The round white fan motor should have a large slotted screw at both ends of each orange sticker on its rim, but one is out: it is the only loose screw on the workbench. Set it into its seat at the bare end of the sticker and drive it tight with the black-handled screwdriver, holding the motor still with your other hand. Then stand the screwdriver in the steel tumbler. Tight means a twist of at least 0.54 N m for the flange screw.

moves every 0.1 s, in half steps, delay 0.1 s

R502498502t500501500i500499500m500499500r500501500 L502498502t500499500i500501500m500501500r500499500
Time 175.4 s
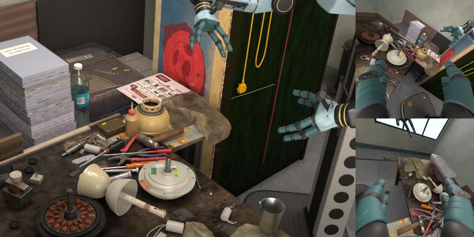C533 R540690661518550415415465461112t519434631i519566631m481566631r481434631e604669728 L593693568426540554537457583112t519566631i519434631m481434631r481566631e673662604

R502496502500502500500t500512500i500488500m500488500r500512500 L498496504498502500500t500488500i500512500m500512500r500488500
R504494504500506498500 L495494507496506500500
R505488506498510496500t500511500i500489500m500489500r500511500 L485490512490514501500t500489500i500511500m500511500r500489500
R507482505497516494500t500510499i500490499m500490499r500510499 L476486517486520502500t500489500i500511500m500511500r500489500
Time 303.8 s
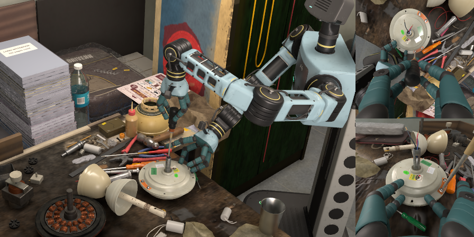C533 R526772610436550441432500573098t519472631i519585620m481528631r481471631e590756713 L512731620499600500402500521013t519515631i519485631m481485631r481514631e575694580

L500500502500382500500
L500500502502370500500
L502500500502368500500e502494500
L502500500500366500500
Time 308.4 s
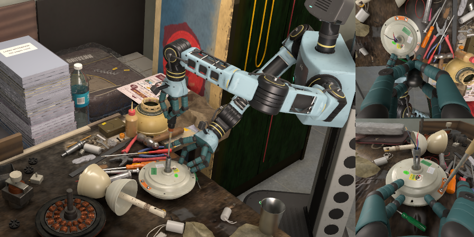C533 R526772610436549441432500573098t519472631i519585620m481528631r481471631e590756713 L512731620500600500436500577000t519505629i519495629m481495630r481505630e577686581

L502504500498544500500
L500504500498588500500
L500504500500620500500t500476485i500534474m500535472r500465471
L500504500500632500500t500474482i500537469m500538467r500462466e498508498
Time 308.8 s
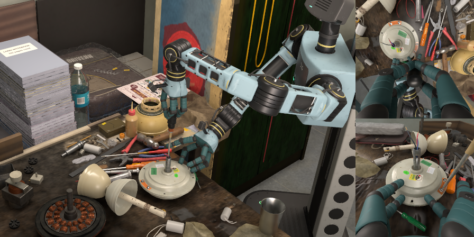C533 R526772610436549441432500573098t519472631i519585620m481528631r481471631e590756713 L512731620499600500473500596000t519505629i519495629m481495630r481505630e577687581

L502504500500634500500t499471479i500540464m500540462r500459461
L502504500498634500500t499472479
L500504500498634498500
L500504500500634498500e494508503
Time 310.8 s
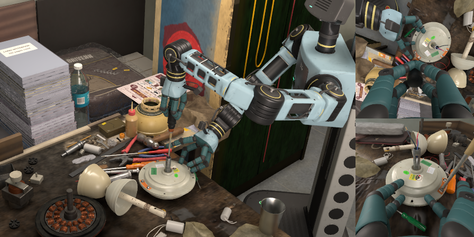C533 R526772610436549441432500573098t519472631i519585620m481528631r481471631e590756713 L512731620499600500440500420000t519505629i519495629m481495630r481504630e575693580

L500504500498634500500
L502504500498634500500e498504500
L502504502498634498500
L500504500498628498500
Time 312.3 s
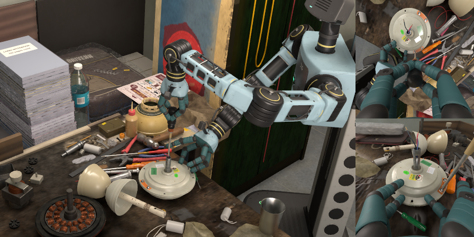C533 R526772610436549441432500573098t519472631i519585620m481528631r481471631e590756713 L512732620499600500404500528000t519509630i519494629m481493630r481507630e575695580

Lt500505501i500491502m500494501r500508501
Li500496501
Lt500501500m500499500r500501500
L500498502i500501500
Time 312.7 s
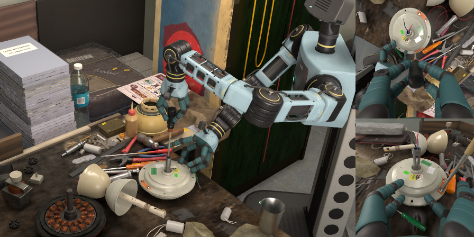C533 R526772610436550441432500573098t519472631i519585620m481528631r481471631e590756713 L512732620500600500404500528014t519515631i519485631m481486631r481515631e575695580

Lt500499500i500501500r500499500
L500496502
L502496500500494500500
L502498500500456500500e502492500
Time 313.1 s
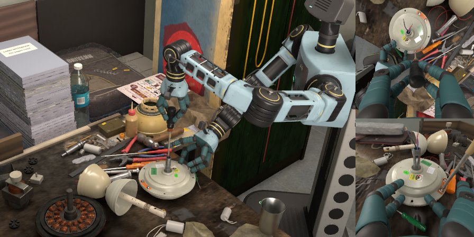C533 R526772610437549441432500573098t519472631i519585620m481528631r481471631e590756713 L512732620500600500404500527012t519514631i519486631m481486631r481515631e575695580

L502500500500412500500
L500500502500380500500
L500498502500370500500e502494502
L500500502500368500500
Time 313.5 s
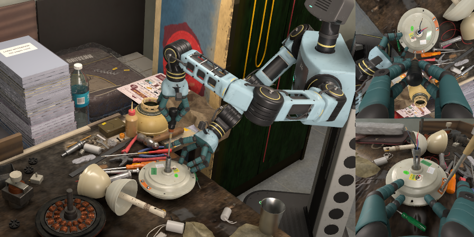C533 R526772610436549441432500573098t519472631i519585620m481528631r481471631e590755713 L512732620500600500406500467012t519514631i519486631m481486631r481515631e575694580

L500500500500368500500
L500500500500368500500e502494502
L500500500500366500500
L502498502500366502500
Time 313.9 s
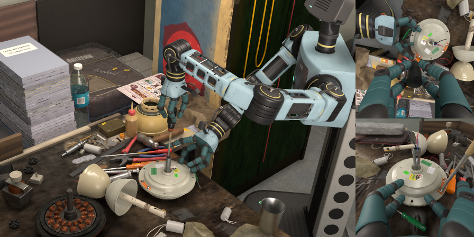C533 R526772610436549441432500573098t519472631i519585620m481528631r481471631e590756713 L512732620500600499459499409012t519514631i519486631m481486631r481515631e575693581

L502498502500366502500
L500498502502368502500e502492500
L500500500502368500500
L500500500502368500500
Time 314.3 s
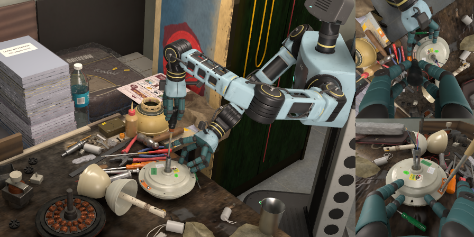C533 R526772610437550441432500573098t519472631i519585620m481528631r481471631e590755713 L512731620499600500538500408012t519514631i519486631m481486631r481515631e575692580

L502500500502366500500e500494502
L502500502500366500500
L500500500500366500500
L500500502500368500500e502494502
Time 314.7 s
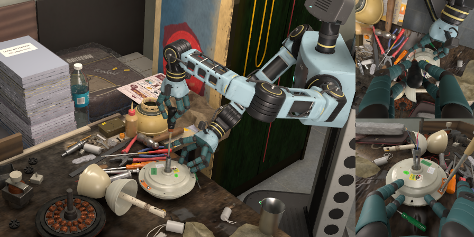C533 R526772610436549441432500573098t519472631i519585620m481528631r481471631e590756713 L512732620500600499594500465012t519514631i519486631m481486631r481515631e576691581

L500500500500368502500
L502500500500368502500
L502500500500368502500e504490500
L500500502502366500500
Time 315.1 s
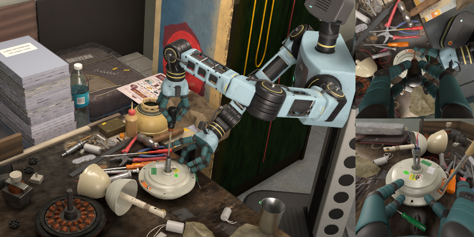C533 R526772610436549441432500573098t519472631i519585620m481528631r481471631e590756713 L512732620500600499590501543012t519514631i519486631m481486631r481515631e576690580

L500498502502366500500
L500498502502366500500
L502500500500368502500e500490502
L502500500500368502500
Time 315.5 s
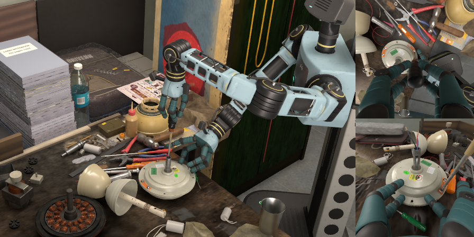C533 R526772610437549441432500573098t519472631i519585620m481528631r481471631e590756713 L512732620500600500530500595012t519514631i519486631m481486631r481515631e576688581

L502500500500368500500
L500500500500368500500e501488506
L500500500500374500500
L500498502500412500500
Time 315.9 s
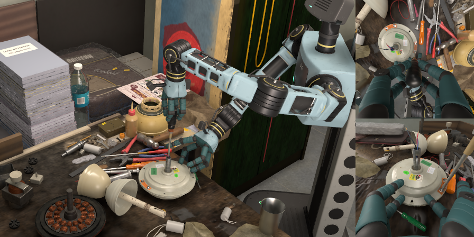C533 R526772610437549441432500573098t519472631i519585620m481528631r481471631e590755713 L512732620500600500453500588012t519514631i519486631m481486631r481515631e577686581

L502498502500454500500
hold
hold
hold
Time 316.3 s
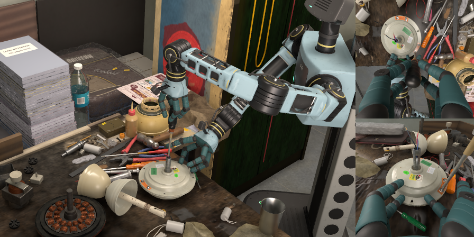C533 R526772610437549441432500573098t519472631i519585620m481528631r481471631e590755713 L512731620500600500436500577012t519514631i519486631m481485631r481515631e577686581

Lt500495500i500505500m500505500r500495500
hold
Lt500495500i500505500m500505500r500495500
Lt500495500i500505500m500505500
Lt500495500i500506500m500505500r500500499
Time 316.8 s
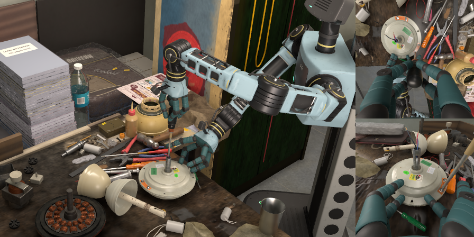C533 R526772610437549441432500573098t519472631i519585620m481528631r481471631e590755713 L512731620500600500436500577003t519509631i519490632m481490631r481511632e577686581

Lt500499499i500504499m500501499r500498499
Lt500488493i500519489m500519489r500479489
Lt500477485i500534475m500534475r500462475
Lt500475484i500536472m500536473r500463473
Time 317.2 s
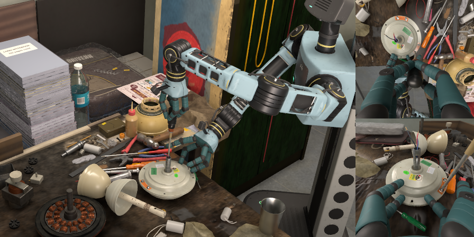C533 R526772610437550441432500573098t519472631i519585620m481528631r481471631e590755713 L512732620500600500436500577000t519505630i519495630m481495629r481506629e577686581

Lt499479487i500531477m500531478r500470479
L500500502
L500502502
hold
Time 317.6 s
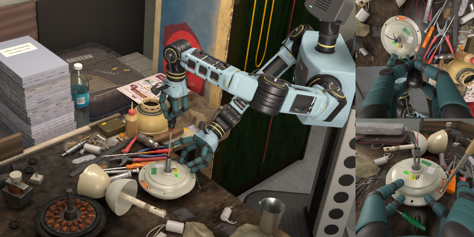C533 R526772610437550441432500573098t519472631i519585620m481528631r481471631e590755713 L512732620500600500436500577000t519505629i519495630m481495629r481505629e577686581

L500502500
L500504500500508500500
L500504500500546500500
L500504500500588500500t499478486i500533475m500532476r500468477
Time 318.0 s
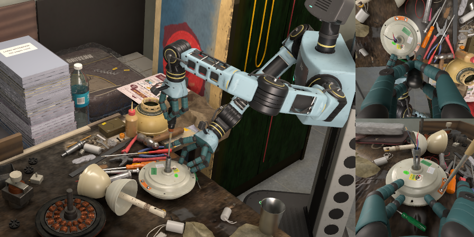C533 R526772610436549441432500573098t519472631i519585620m481528631r481471631e590755713 L512732620500600500442500582000t519505629i519495630m481495629r481505629e577687581

L500504500500620500500t499475484i500536470m500535472r500465472e498508498
L500504500500630500500t499473481i500539465m500538467r500462467
L502504500498634500500t499472479i500540462m500540464r500461464
L502504500498634500500
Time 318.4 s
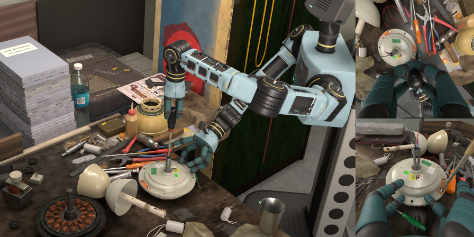C533 R526772610436549441432500573098t519472631i519585620m481528631r481471631e590755713 L512732620499600500513500599000t519504629i519495630m481495629r481505629e576688581

L502504500498634500500m500539464e498510498
L500504500500634498500r500461465
L500504502500634498500e498504502
L500504502500634498500
